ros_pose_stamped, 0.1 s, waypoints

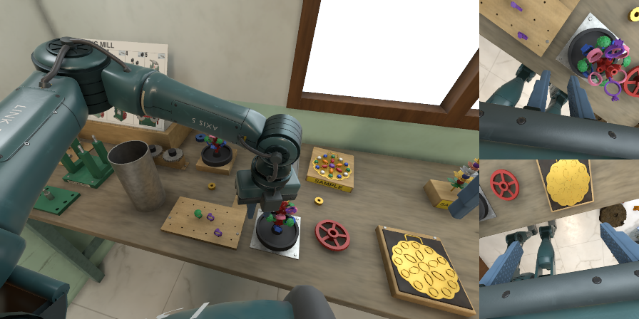R 377 -299 286, 0 0 -100, 0 -100 0, 110. L 383 57 155, 6 11 -99, 42 -90 -7, 26. Base. Head 16 41. Camera 110 23 547, 72 20 -66, 27 -96 0
right_pose: {position: {x: 0.3768, y: -0.2991, z: 0.2862}, orientation: {x: -1.000, y: 0.001, z: 0.000, w: 0.000}}
right_gripper: {position: 0.1100}
left_pose: {position: {x: 0.3831, y: 0.0569, z: 0.1547}, orientation: {x: -0.975, y: -0.213, z: -0.041, w: 0.046}}
left_gripper: {position: 0.0259}
base: {forward: 0.0000, left: 0.0000, turn_left: 0.000}
head: {pan: 0.276, tilt: 0.721}

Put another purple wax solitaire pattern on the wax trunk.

right_pose: {position: {x: 0.3764, y: -0.2991, z: 0.2855}, orientation: {x: -1.000, y: 0.001, z: 0.000, w: 0.000}}
left_pose: {position: {x: 0.3782, y: 0.1025, z: 0.1313}, orientation: {x: -0.990, y: -0.129, z: 0.037, w: 0.029}}
base: {forward: -0.0004, left: 0.0000, turn_left: 0.000}
head: {pan: 0.263, tilt: 0.721}
